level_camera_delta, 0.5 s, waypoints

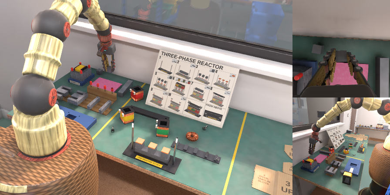R -175 801 1498, 7 97 25, 95 1 -33, 29. Base. Camera 878, 3 56 83, 100 -6 0

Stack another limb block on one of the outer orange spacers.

R550470390495533505471 B501500500
